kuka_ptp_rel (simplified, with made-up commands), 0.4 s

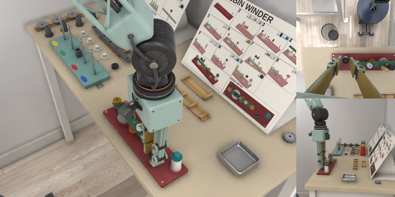R joints 35 37 105 0 37 153, 649 -429 890, 0 0 -100, 14 99 0, 34. Torso joints 57. Camera 358 -846 1602, 39 59 -71, 83 -56 -1

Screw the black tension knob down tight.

PTP_REL {A1 -0.02, A2 0.02, A3 -0.06, A4 -0.08, A5 0.11, A6 -35.77}
